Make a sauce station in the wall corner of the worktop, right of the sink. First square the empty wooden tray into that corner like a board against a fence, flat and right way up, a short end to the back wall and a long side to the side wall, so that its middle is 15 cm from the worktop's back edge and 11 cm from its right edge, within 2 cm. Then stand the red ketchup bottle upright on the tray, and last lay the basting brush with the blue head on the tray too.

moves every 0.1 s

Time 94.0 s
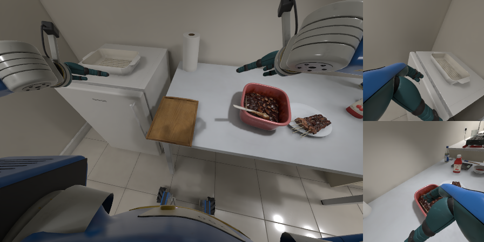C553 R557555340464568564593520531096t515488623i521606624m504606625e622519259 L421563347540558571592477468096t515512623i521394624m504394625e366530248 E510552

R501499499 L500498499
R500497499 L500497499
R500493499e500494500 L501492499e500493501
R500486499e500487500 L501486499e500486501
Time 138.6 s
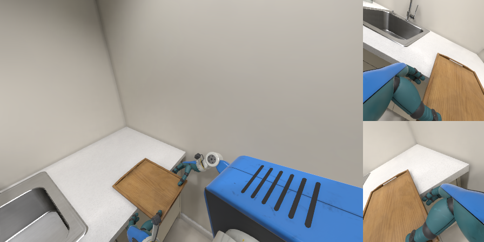C530 R492645356429549450463535586084t515497624i521596625m504596625e584618291 L463642311513553584597475501084t515503624i522404625m504404625e438638206 E454529

R508488508507504501500 L489483494496510515500e473493505
R508485505507506501500 L488486496497512514500
R507483503507507501500 L485491500498514512500
R507483502507508501500 L481496505499516509500
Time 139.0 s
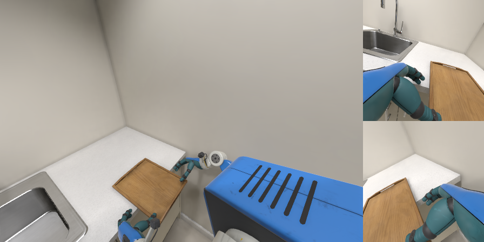C530 R495640359425552460469526591084t515497624i521596625m504596625e586618287 L459637309515559579599494485084t515503624i522404625m504404625e426634206 E454529

R507484502507508501500 L479499509500518507500
R508486503507508501500 L479501511500519506500e458480494
R508488503507508501500 L479502511500519506500e457476496
R509491502506508501500 L479502511500519506500
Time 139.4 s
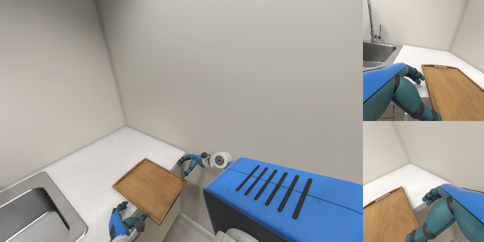C530 R498635361421555472478518596084t515497624i521596625m504596625e588618282 L452638313528561574593502463084t515503624i522404625m504404625e410627204 E454529

R508494501504509500500 L482504511500517506500
R507496500503510500500 L486506511500513505500
R506497500502510500500 L495507514500509503500
R505497500502510500500 L503506518
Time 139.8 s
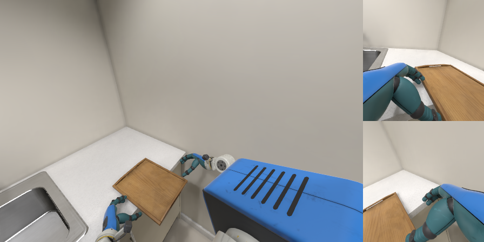C530 R501634362418556486491512599084t515497624i521596625m504596625e588620276 L446641318538564567583509444084t515503624i522404625m504404625e401619204 E454529

R506498500502510500500 L509504524501501500500e508500522
R506499500502510500500 L512501529502500499500
R506500501502510500500 L513499532502500499500
R506500501502510500500 L513499533502500499500t502499501
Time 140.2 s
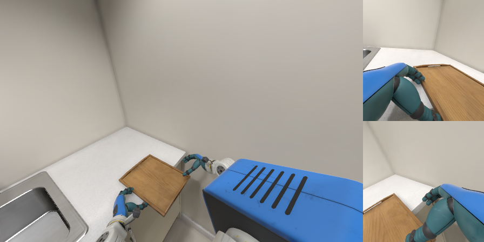C530 R504634364417556501507509599084t515497624i521596625m504596625e585623270 L450643331540563567581509442085t513504624i522404625m504404625e406620214 E454529

R507500500502510500500 L513498534502500499500e515498530
R507500500502510500500 L513498534502500499500t503498501e515496530
R506501500502510500500 L513498533502501499500e517496529
R506500501502510500500 L512499533502500499500e519496527
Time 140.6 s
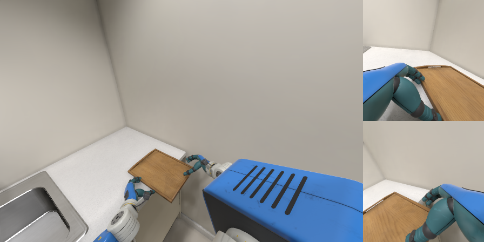C530 R506634365418556512519507598084t515497624i521596625m504596625e579627263 L454642343541561568581510442085t514504625i522404625m504404625e412619226 E454529

R506501500502510500500 L512499533502500499500e520494527
R506500500502510499500 L512499533502500499500e521493527
R506501500502510499500 L511499530502500499500t502498500e520493524
R506501500502510500500e488505488 L509499524
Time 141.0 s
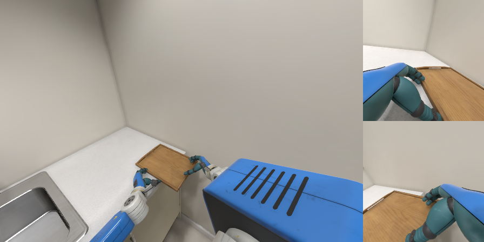C530 R509635366422556527535504594084t515497624i521596625m504596625e571631256 L460643358543558569581510442085t515503625i522404625m504404625e420616237 E454529

R506501500502510500500e494502490 L507498518
R506500500502510500500e496501492 L506498513e508492514
R506500500502510500500e494502492 L505498511e505490514
R506500500503510500500e493502492 L505499511e505489514
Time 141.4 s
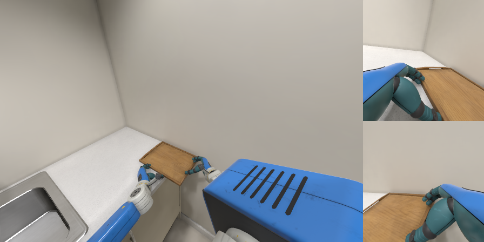C530 R512636367426555539548501588084t515497624i521596625m504596625e569632252 L462642364543558569581510442084t515503624i522404625m504404625e423613243 E454529

R504500500502508500500e493502494 L504499509e505491511
Re496501498 Lt502499500
hold
hold
Lm501498500
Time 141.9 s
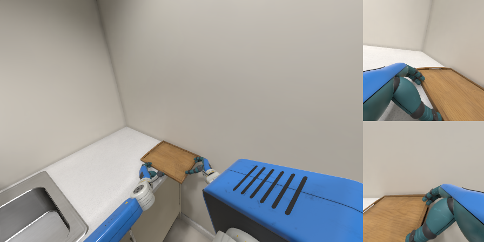C530 R513636367429554545554500584084t515497624i521596625m504596625e567632251 L463643367542558570581510442083t515503624i522404625m504405625e425611245 E454529

Lm501497501
Rm500499500
Rt500498500i498503500m500486498
Rt500494500i496506500m500460482 Lm501496500
Rt500492499i495507499m501454463
Rt501494499i496505499m502468455 Lt501499501
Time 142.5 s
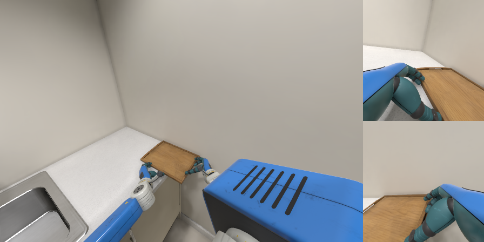C530 R513636367429554545554500584073t515491624i518603625m505556606e567632251 L463643367542558570581510443083t515502624i522404625m504404625e425611246 E454529

Rm502487469 Lm502496500
hold
Rt500499500m500499496
Lt501500500
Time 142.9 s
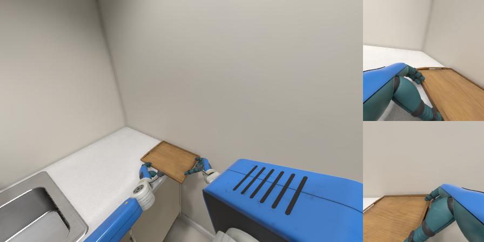C529 R513636367429554545554500584070t515488623i515604624m506543575e568632251 L463643367542558570581510442084t515502625i522404625m504404625e425611246 E454529

R506503499e506497498 L499494497t500490499i499512500m500511500
R514510497500501499500e518490495 L495488491m500512500
R515515497e522488496 L489482483t500491500i500504500
R507517499e516491501 L483478475i500502500
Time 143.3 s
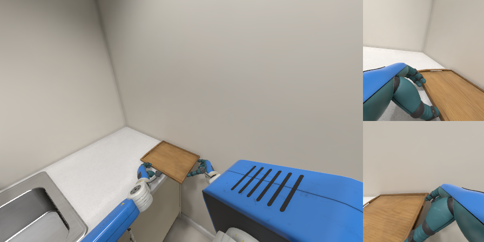C530 R516639366430555546554500584071t515488623i515604624m506543575e573629249 L462640364542558569581510442064t516493624i521414625m504414625e420610242 E454529

R496513503e506498508 L478478471500497499500t500487500i500509500m500504500
R488505506500500499500 L475482470500494499500t500499500i500502500m500501500
R484500509 L473486471500491499500i500499500
R482498510 L472487471500490499500m500499500e485506479
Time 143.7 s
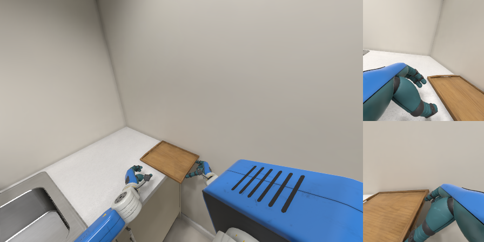C530 R514644369430555546554499584071t515487623i515604624m506543575e572630253 L451632352538558572585509448057t515488625i521417626m504417625e411612233 E454529

R476498514i500502499 L472488472499490499500m500499500e485504480
R469499518500500499500i500503499 L472489471499490499500e486503479
R464499522 L472490472499490499500e488504479
R461499523t502501501e470512533 L471490472500489499500e489503479
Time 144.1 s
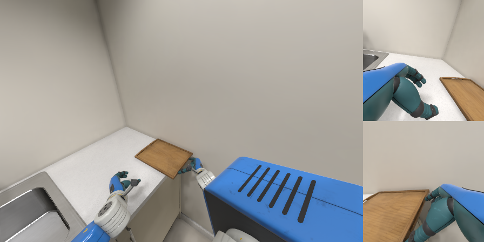C530 R504644375431556546554499584072t514487623i515605624m506543575e563636263 L441628343529558576591507459059t515490625i521416626m504416625e404614225 E454529

R460498524i501502500e473509535 L471490472500489499500e489503479
R460498524e474506535 L471489471499490499500e490502479
R461498523t503502501e473504535 L472490472499490499500e490501480
R461498523e470503532 L472489472499490499500e491500480
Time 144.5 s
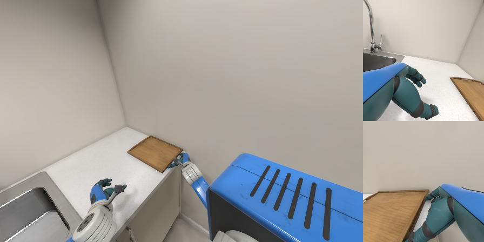C530 R487644386431556545554499584073t514487623i515606623m506543575e553638276 L427624330517558579597505475060t515490625i521416626m504416625e400615216 E454529

R461498523e467501530 L472489472500490499500e491500480
R461498523t503502501i501501500 L472489471500490499500e492500480
R462498523t503502501 L472490471499490499500e492499481
R462498523 L472489472499489499500e492498482
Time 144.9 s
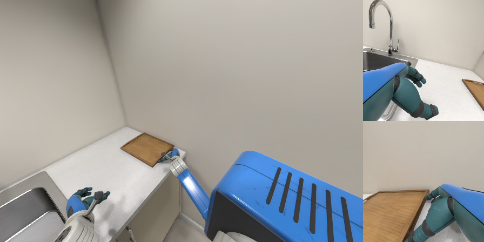C530 R472644396431556545554499584072t515488623i515607623m506543575e540638288 L415620319507559581599504489060t515490625i521416626m504416625e397615208 E454529

R461498523 L472489472499489499500e493497482
R461499523i501499501 L472489472500490499500e493497481
R462499523 L472489472500490499500e493497481
R462498523 L472490472499490499500e493496482
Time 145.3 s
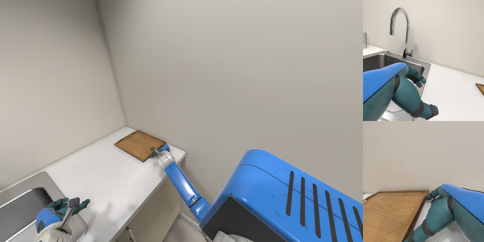C530 R459644405431556545554499584072t515488623i516606623m506543575e527635298 L405616309498559581600502501060t515490625i521416626m504416625e394614200 E454529

R461498523 L471489472499490499500e494495482
R462498523 L471489472499490499500e494495482
R463498523i500501500 L473490473499490499500e495495484
R463498523 L475490475500490499500e495495485
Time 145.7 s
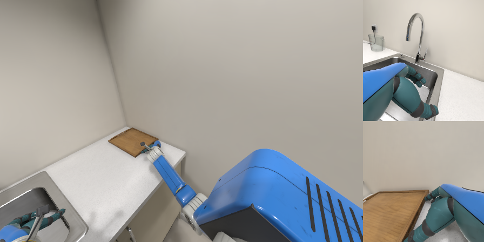C530 R442644416431556545554499584071t516488623i516605624m506543575e513628308 L392612297486561578599501517060t515490625i521416626m504416625e391611192 E454529

R465498521 L480492479500492499500e496495488
R471498518 L484494484499494500500
R481498512t501501500 L490495490500496500500
R492499505 L496497495500498500500
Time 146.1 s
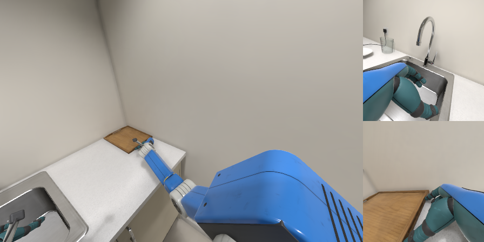C530 R430644423431556545554499584071t516489623i515606624m506543575e502619315 L385609290480561577597500526060t515490625i521416626m504416625e391610188 E454529

hold
R501498499
hold
Rt500499500
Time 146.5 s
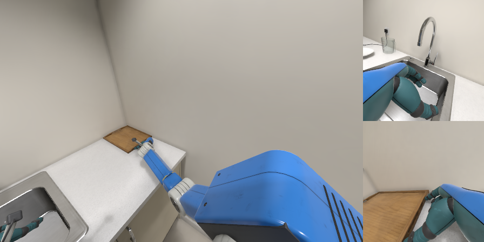C530 R429644423431556546554499584070t516489623i516606624m506543575e502618315 L385609290479561576596500526060t515490625i521416626m504416625e390610188 E454529

hold
R501499500i499500500 L501499500
hold
hold
L501498500
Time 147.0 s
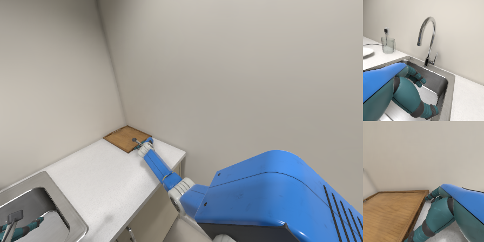C530 R430644424431556546554499584072t516487623i515606624m506543575e502618316 L385609290479561576596500526060t515490625i521416626m504416625e391610188 E454529

hold
Rt500501500
hold
R499498500
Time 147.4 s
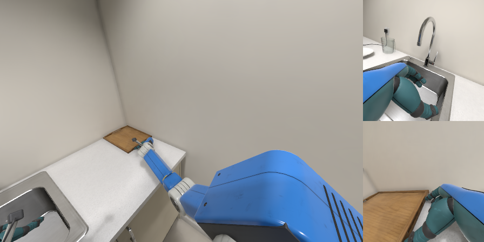C530 R430644424431556546554499584071t515488623i515606624m506543575e502618316 L385609290479561576596500526060t515490625i521416626m504416625e391610188 E454529

R497498501
R496498502i501500500
R496498502
R496498502i501500500
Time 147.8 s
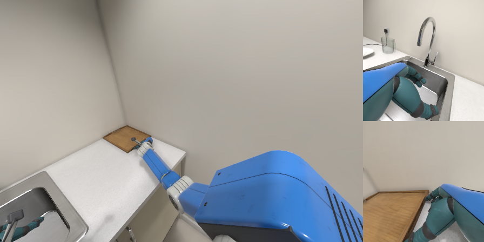C530 R428644425431556546554499584071t515488623i515605624m506543575e500617317 L385609290479561576596500526060t515490625i521416626m504416625e390610188 E454529

R495498502t501501500
R495498502499500501500
R495498502
R495498502
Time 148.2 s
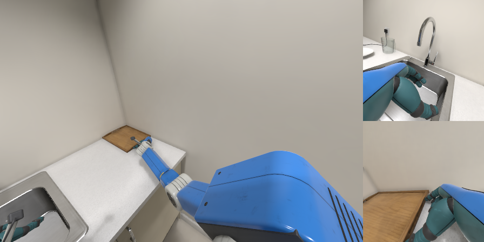C530 R427644426431556545554500584071t513488622i515604624m506543575e498615318 L385609290479561576596500526060t515490625i521416626m504416625e390610188 E454529

R500499499t503503500i501502499
Rt504504500
Rt504504501i501503499
hold
Ri501504498
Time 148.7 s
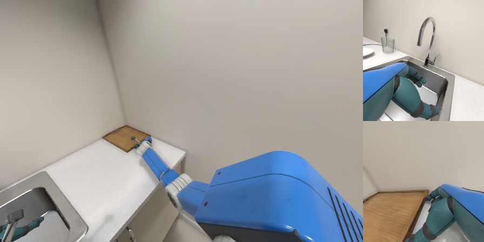C530 R427644426430556545554500584068t515490623i516604624m506543575e499615318 L385609290479561576596500526060t515490625i521416626m504416625e390610188 E454529

Rt504503501i501504499
hold
hold
Ri499500500
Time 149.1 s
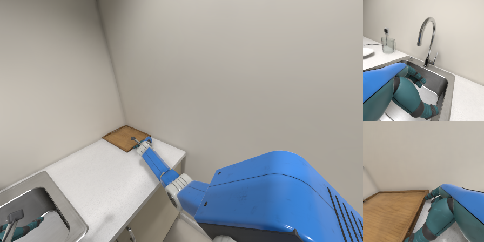C530 R427644426430556545554500584070t515491623i516608623m506543575e499615318 L385609290479561576596500526060t515490625i521416626m504416625e390610188 E454529

R502497498t502510503i499493502
R512491492t502515499i499487502
R523484483t501516494i500486502
R528479469500499499500t499511490i500487495e535528483
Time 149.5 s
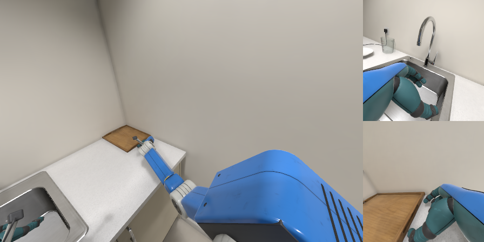C530 R433640421431556545554500584045t516507620i515593625m506543575e504620314 L385609290479561576596500526060t515490625i521416626m504416625e391610188 E454529

R525476458500498499500t500511485i500488489e538527482
R516478450499497498500t501512488i501488483e529523478
R507480447499496498500t501511493i501490488e524518480
R502481445499495498500t500504497i501490494e524513485
